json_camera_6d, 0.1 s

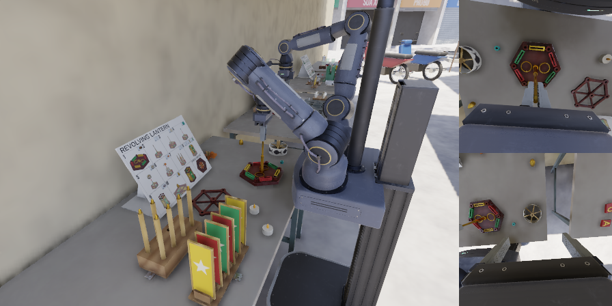R 280 -305 1353, 2 90 43, 43 -40 81, 110. L 150 -68 1175, 2 90 43, -41 40 -82, 7. Base. Camera 1460, -2 -90 -43
{"right": {"position": [0.280, -0.305, 1.353], "rotation": [-0.903, -0.166, 0.397, 0.430, -0.396, 0.811], "gripper": 0.110}, "left": {"position": [0.150, -0.068, 1.175], "rotation": [0.914, 0.156, -0.375, -0.405, 0.399, -0.822], "gripper": 0.007}, "base": [0.000, 0.000, 0.000]}

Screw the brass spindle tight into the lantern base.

{"right": {"position": [0.280, -0.305, 1.353], "rotation": [-0.903, -0.167, 0.397, 0.430, -0.397, 0.811], "gripper": 0.110}, "left": {"position": [0.150, -0.068, 1.175], "rotation": [0.623, 0.324, -0.712, -0.782, 0.285, -0.555], "gripper": 0.000}, "base": [0.000, 0.000, 0.000]}
